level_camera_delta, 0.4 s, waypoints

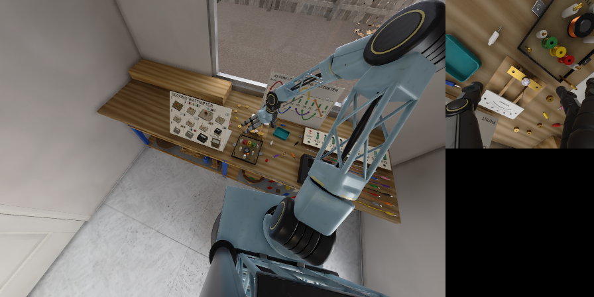R 263 809 629, -7 99 8, -98 -5 -22, 151, tips 0 -87 176, 30 125 157, 0 87 178, -30 125 157. Base. Camera 1663, 0 87 49, 100 0 0

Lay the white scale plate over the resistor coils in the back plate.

R519499594491556496501t500495500i500499500m500503500r500500500
